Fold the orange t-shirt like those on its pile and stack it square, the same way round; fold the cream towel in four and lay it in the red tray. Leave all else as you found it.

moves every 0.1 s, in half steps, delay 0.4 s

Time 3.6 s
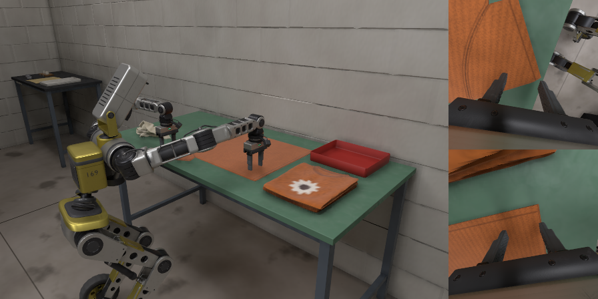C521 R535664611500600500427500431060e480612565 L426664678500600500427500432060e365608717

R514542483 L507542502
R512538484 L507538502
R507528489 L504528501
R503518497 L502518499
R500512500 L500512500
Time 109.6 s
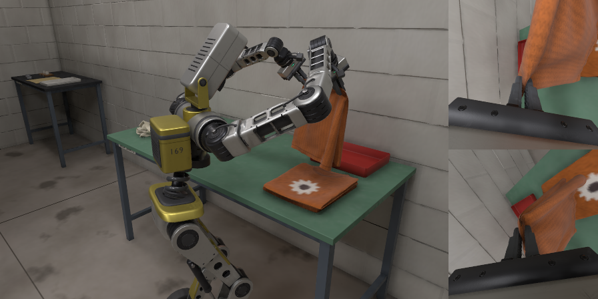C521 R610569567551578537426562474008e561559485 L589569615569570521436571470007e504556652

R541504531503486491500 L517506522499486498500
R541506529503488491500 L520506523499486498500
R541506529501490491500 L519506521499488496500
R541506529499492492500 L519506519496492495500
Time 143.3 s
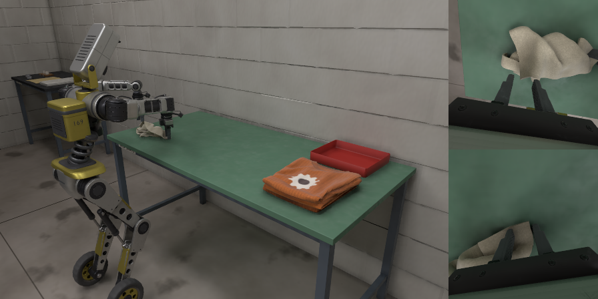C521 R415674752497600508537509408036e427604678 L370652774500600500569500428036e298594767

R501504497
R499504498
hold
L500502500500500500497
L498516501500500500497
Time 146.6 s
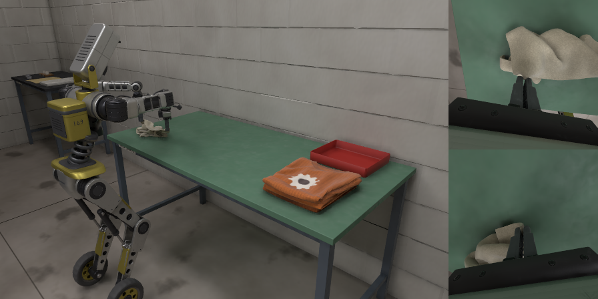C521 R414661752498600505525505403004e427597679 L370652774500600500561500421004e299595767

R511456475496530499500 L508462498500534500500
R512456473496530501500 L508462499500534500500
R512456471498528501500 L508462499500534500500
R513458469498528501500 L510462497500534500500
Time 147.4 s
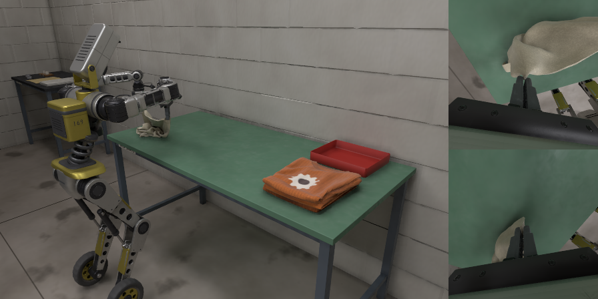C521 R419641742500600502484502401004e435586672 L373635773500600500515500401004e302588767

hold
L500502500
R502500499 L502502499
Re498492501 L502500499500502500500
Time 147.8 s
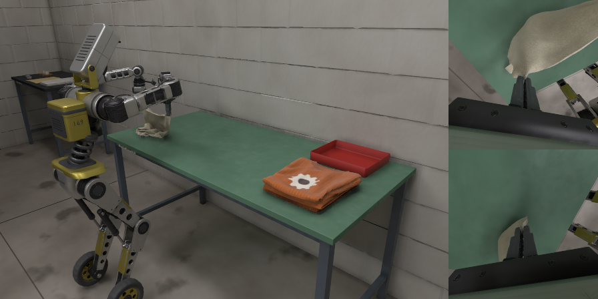C521 R421635737500600500469500405004e439581667 L375629773500600500498500400003e304586766

hold
hold
hold
hold
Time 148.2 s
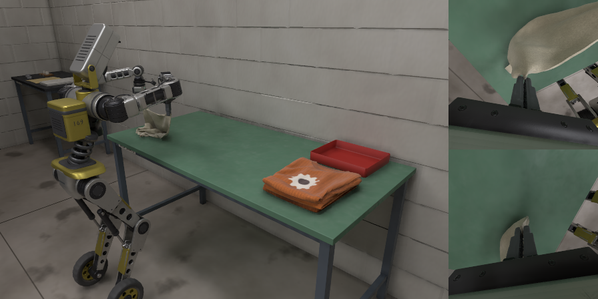C521 R421635737500600500469500405004e439581667 L375630773500600500498500400003e304586766

hold
hold
hold
R501472497503508497500 L503474501503508497500e499482498
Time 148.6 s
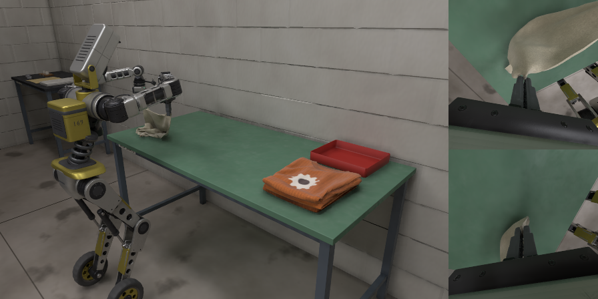C521 R421634737500600500469500405004e439580667 L375629773500600500497500400003e304586766

R506444494507514496500 L506448500507518496500
R510430491508516493500 L510434499509522495500
R510432491506514494500 L512436498509522495500
R510434491506514494500 L514438498509522495500
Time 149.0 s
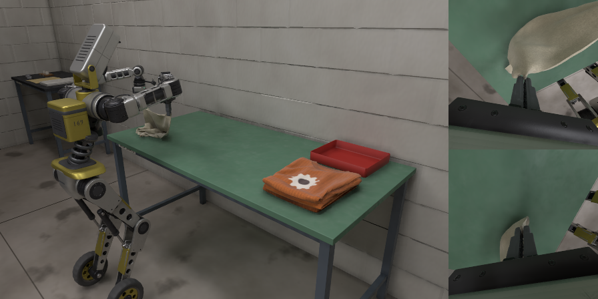C521 R421634737500600500469500405004e439580667 L375629773500600500497500400003e304586766

R511434488507514496500 L513438496509522495500
R512436486507514496500 L515440495509522495500
R514438485508516493500 L517442495509522495500
R516440484508516493500 L519442494508522493500
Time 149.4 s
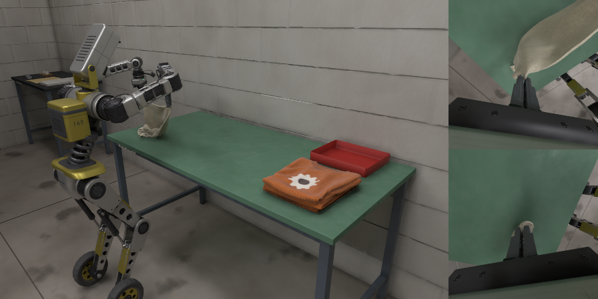C521 R423620735505600506459507409004e439573664 L378616773505600506481506402003e305580765

R516440484506514494500 L518444492508522493500e510470491
R516440484507514496500 L518446492509520495500e511466488
R515440483508514493500 L520446491509520495500e512464486
R519442481510512493500 L524446490511518494500e512460484
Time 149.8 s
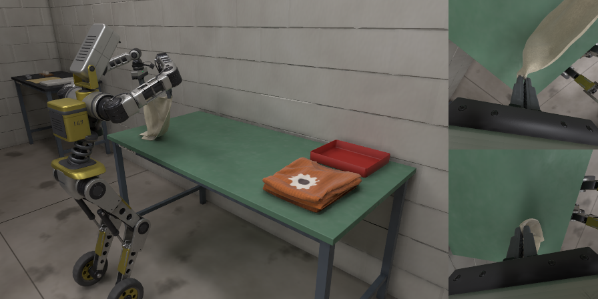C521 R426606732510599511450514415004e440566659 L381603771510599511466513407003e308575764

R523444480512508492500 L525446488513514494500e514462483
R524444478512508492500 L527448487513512494500
R526446477512508492500 L529450487513514494500
R529446478510508493500 L531450486514514491500
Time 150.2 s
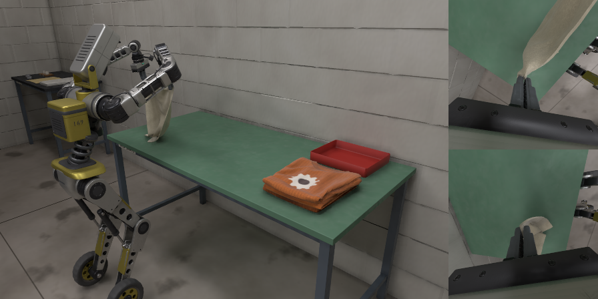C521 R429593729516598515442522421004e440560654 L385591770516598515453521414002e311568762

R531446478510508493500 L532450481514512491500
R534446475512506492500 L533450479513512494500
R537448471512506492500 L537450478513514494500
R539450471512508492500 L541452477515514493500
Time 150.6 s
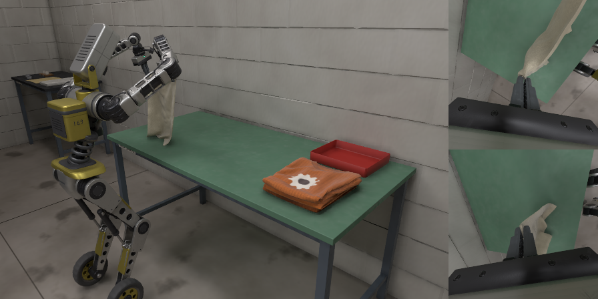C521 R435581724522595523439532427004e441555647 L391580767522595522446531422002e315561758

R539450471512508490500 L541454477515512493500
R539452471512508490500 L539456477515512493500
R537454471510506493500 L538458475512512492500e523474472
R526472481507504496500 L524474484507508496500
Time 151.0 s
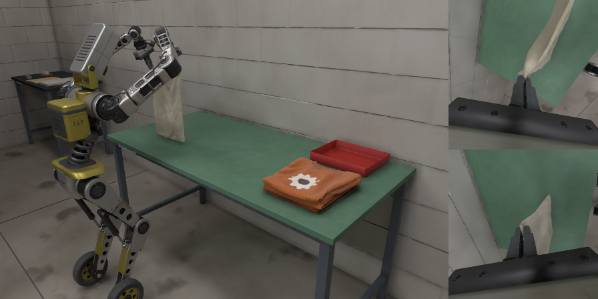C521 R442570718529591529438541433004e442552640 L399569762529591529441541430002e320556754

hold
L501500502
hold
hold
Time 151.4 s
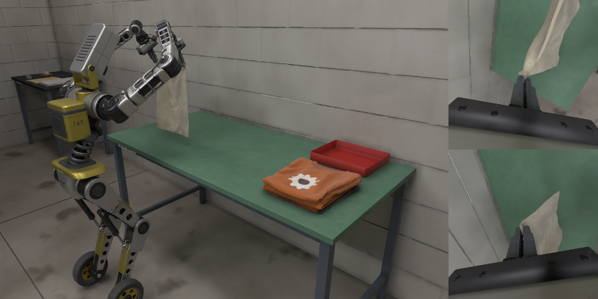C521 R450560712535587534437549439004e442550633 L407560757536587534438550440002e326551748

R501500497
hold
hold
R498500501
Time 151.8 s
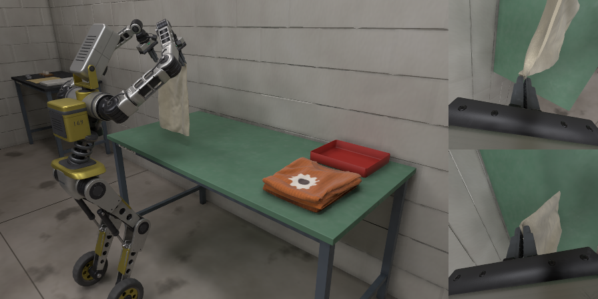C521 R451560712536587534437550440004e442550632 L407560757536587534437550440002e327550747

hold
hold
hold
hold
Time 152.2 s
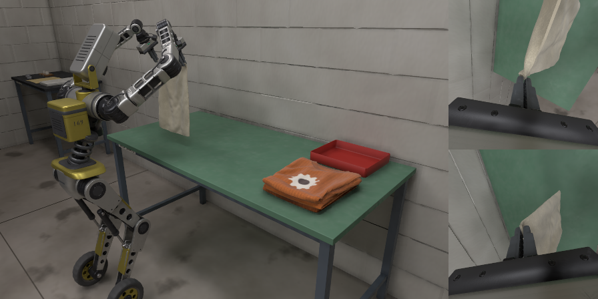C521 R451560712536587534437550440004e442550632 L407560757536587534437550440002e327550747

hold
hold
hold
hold
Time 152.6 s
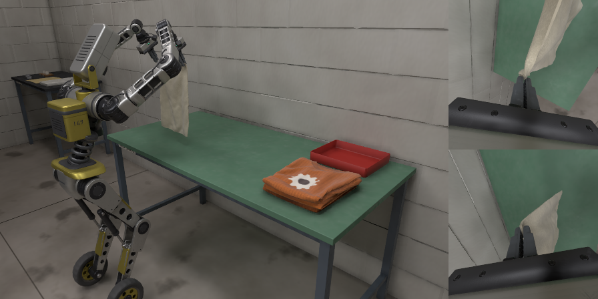C521 R451560712536587534437550440004e442550632 L407560757536587534437550440002e327550747

hold
hold
hold
hold
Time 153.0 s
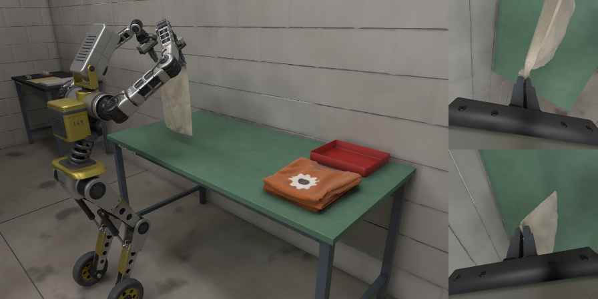C521 R451560712536587534437550440004e442550632 L407560757536587534437550440002e327550747

hold
hold
hold
hold
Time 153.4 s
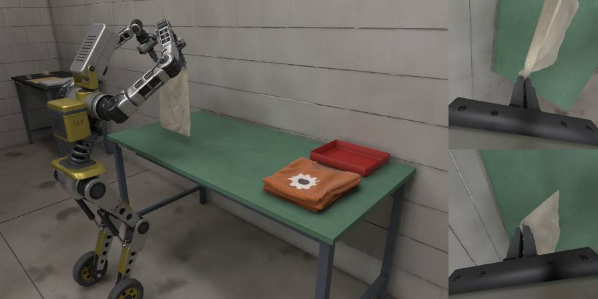C521 R451560712536587534437550440004e442550632 L407560757536587534437550440002e327550747

hold
hold
hold
hold
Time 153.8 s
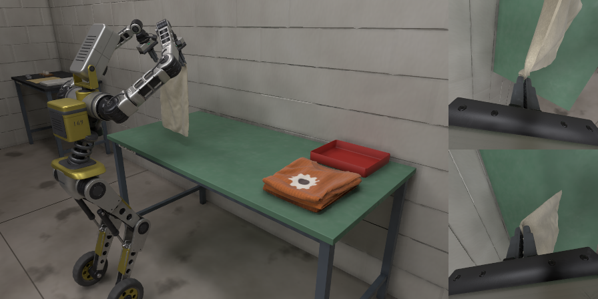C521 R451560712536587534437550440004e442550632 L407560757536587534437550440002e327550747

hold
hold
hold
hold
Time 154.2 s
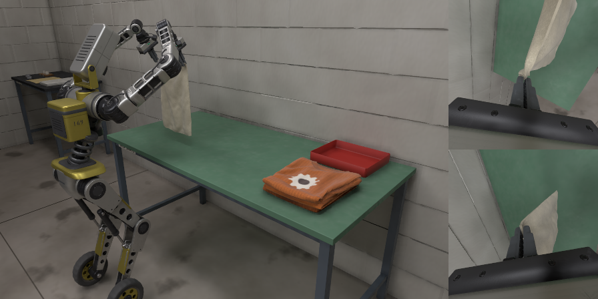C521 R451560712536587534437550440004e442550632 L407560757536587534437550440002e327550747

hold
hold
hold
hold
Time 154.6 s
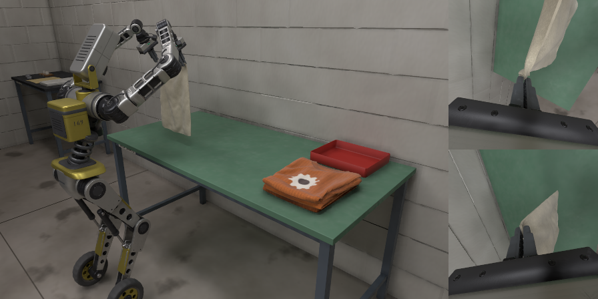C521 R451560712536587534437550440004e442550632 L407560757536587534437550440002e327550747

hold
R489492499501498497500 L483492499502498499500
R475484500 L463486497501496497500
R466480500501496497500 L453482496501496497500
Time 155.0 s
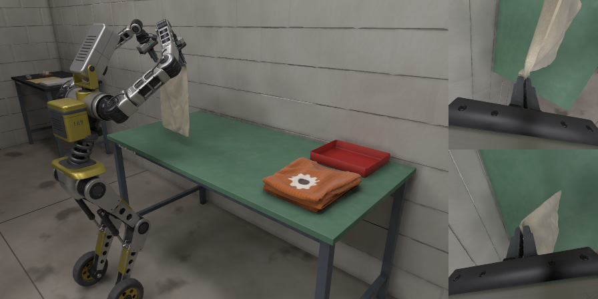C521 R451560712536587534437550440004e442550632 L407560757536587534437550440002e327550747

R467482502504494499500 L453482498501494497500
R471482501504494499500 L457482497502494499500
R472482498502496499500 L459482496502496499500e462484499
R470482499501496497500 L457482497504496499500e456478495
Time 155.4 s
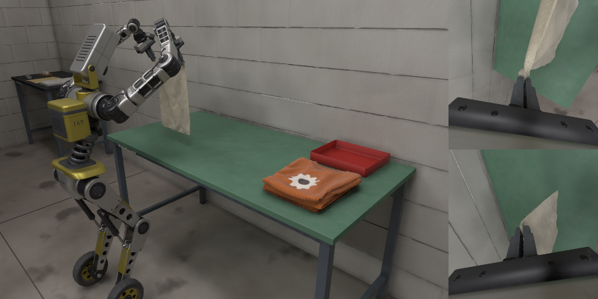C521 R447558712536586535439550439004e442549632 L402558756536586536439551439002e324550748

R469484501501494497500 L457484497501494497500e461486496
R482490502e491490497 L472490498e479494498
R496496499
hold
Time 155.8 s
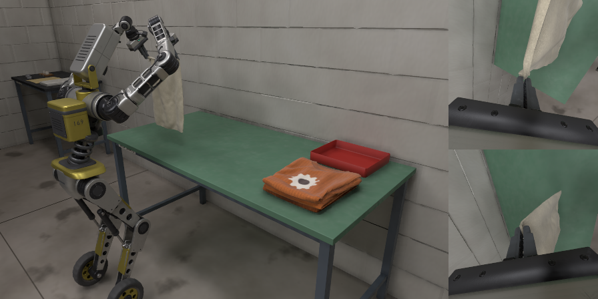C521 R441554712535586538441552438004e440546633 L393554756536585538442552438002e316548749

hold
hold
B500500499
B500500496
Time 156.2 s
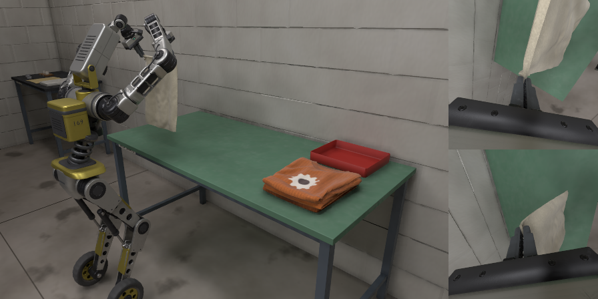C521 R437552712535585539443552437004e438544633 L389552755536585539443553437002e311546749

B500500489
B500500481
B500500473
B500500466
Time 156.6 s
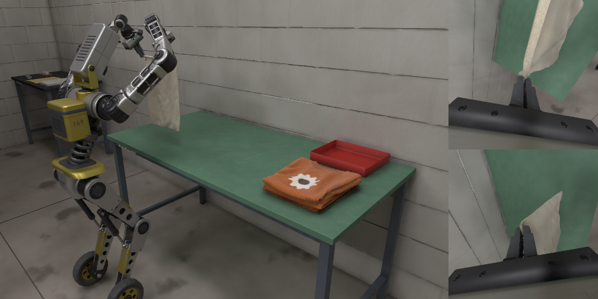C521 R437552712535585539443552437004e438544633 L389552755536585539443553437002e311546749

L502500499 B500500459
B500500453
R501500497 B500500446
B500500440
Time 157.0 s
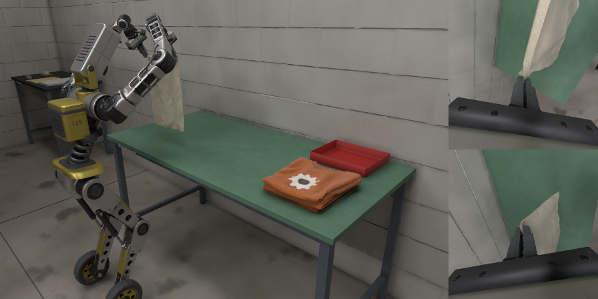C521 R441552705537585537439552440004e437544628 L396552752538585536439553440002e316546750

B500500435
B500500430
B500500426
R501500497 L499498498 B500500422
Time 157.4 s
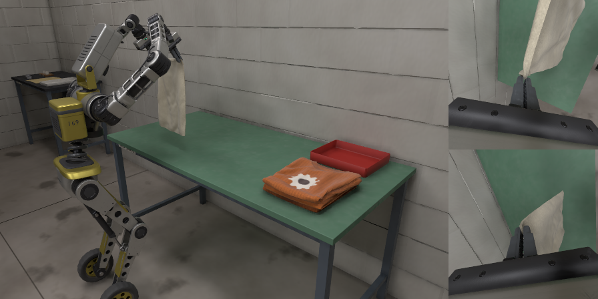C521 R449552688543585531431553450004e434544613 L411552742543585530431553450002e331546751

L499498498502502499500 B500500420
B500500418
L500500500 B500500416
B500500415
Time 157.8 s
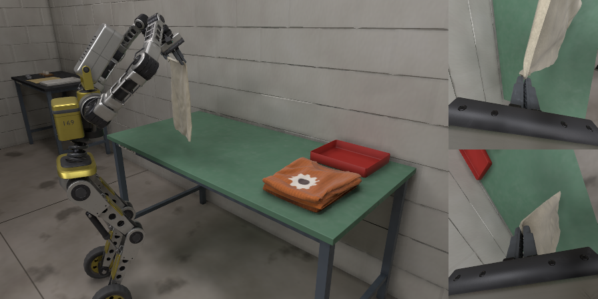C521 R456552663548585521422553466004e425544593 L430552723549585521422553466002e353546750

B500500416
B500500417
B500500418
B500500420
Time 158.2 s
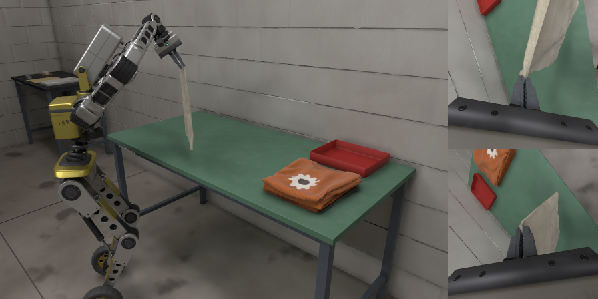C521 R456552632552585509416553486004e409545573 L446552697553585508416553487002e378546742

B500500424
B500500428
B500500432
B500500436
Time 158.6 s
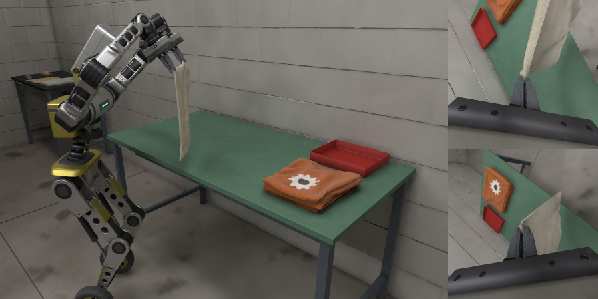C521 R449552603553585496415553507004e389545556 L455552668553585495416553508002e400546728

B500500442
L501500502 B500500448
R501498502 B500500455
B500500462
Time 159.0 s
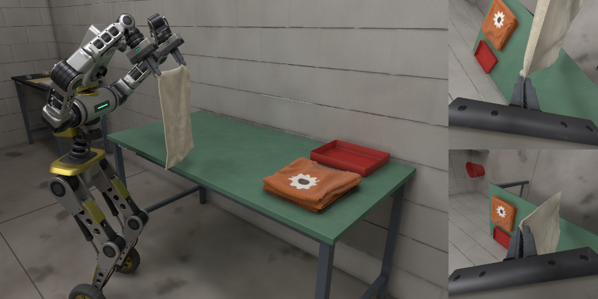C521 R437552579550585484419553525004e368545547 L457552642551585484419553526002e417546712

L501500502 B500500469
B500500476
B500500484
R501500502 L501500504500498500500 B500500492
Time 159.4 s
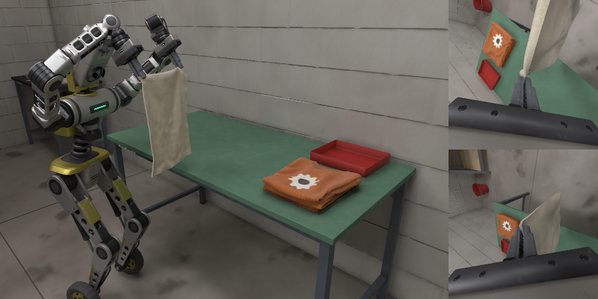C521 R426552565547585477423553537004e352544543 L455552624548585476424553537002e426546698

B503500498
B510500500
B520500500
L503502497 B531500500
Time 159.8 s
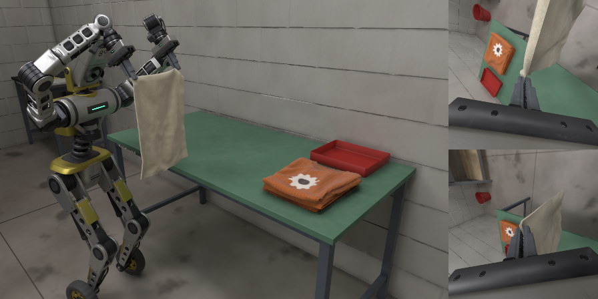C521 R421552559546585474426553542004e344544542 L453552616546585473427553542002e430546691

B540500500
B548500500
B555500500
B561500500
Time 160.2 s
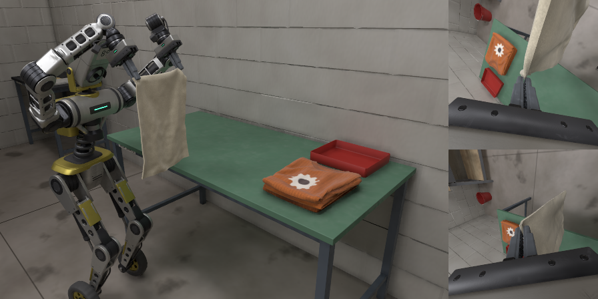C521 R426552557546585474426553542004e347544540 L458552614546584473426554541002e434546689

B565500500
B567500500
B568500500
R500500500 B568500500
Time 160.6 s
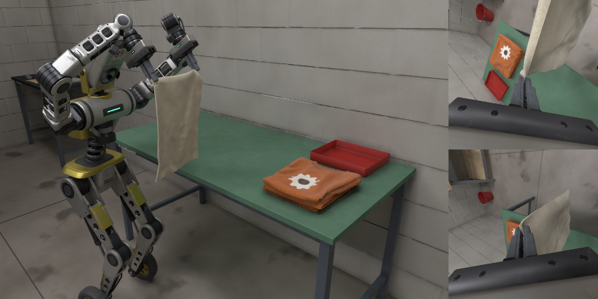C521 R445552546546585474426553542004e365544530 L477552603546585474426553541002e451546679

B566500500
B562500500
B557500500
B551500500
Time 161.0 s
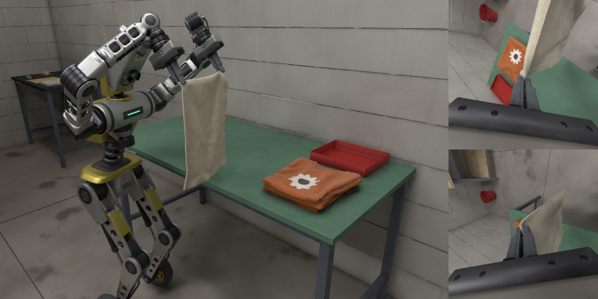C521 R470552531546585474426553542004e390544516 L502552588546585474426553541002e476546665

B543500500
B534500500
B525500500
B515500500
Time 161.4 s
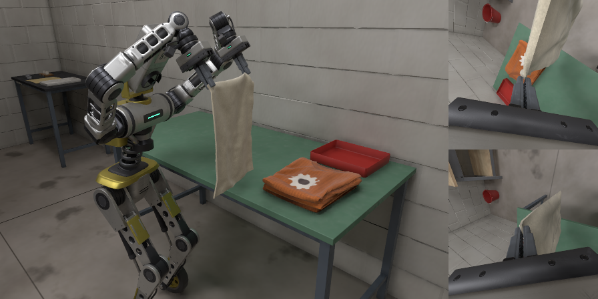C521 R493552518546585474426553542004e413544502 L525552575546585474426553541002e499546651

B505500501
B500500506
B499500513
B500500522
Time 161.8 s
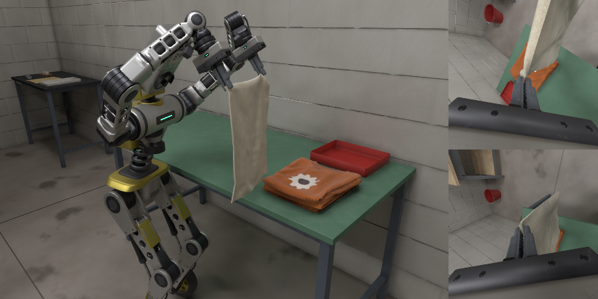C521 R505552511546585474426553542004e427544495 L537552568546585474426553541002e513546643

R504502499 L503500501 B500500530
R503500501 B501500538
B501500546
L501500502 B500500553
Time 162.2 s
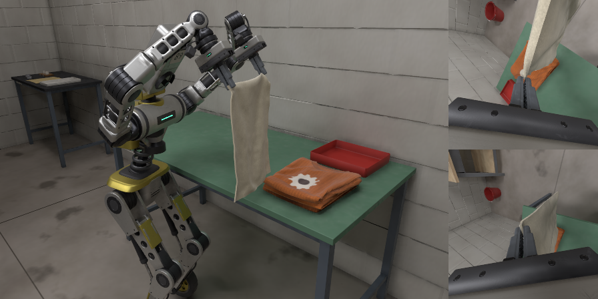C521 R507552514547585475425553540004e430544494 L538552571547585475425553540002e513546644

B500500559
L499500503 B500500564
R501500502 B500500570
L501500502 B500500574
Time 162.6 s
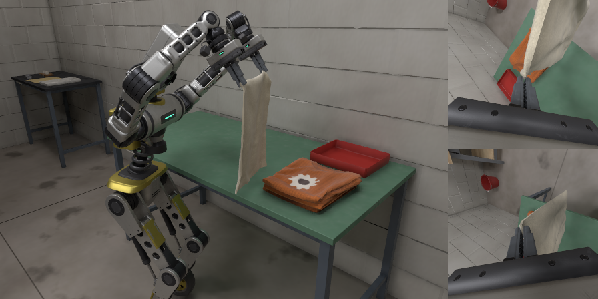C521 R517552525549585481421553530004e441544496 L541552586550585481421553530002e508546655

B500500578
B500500580
B500500582
B500500583
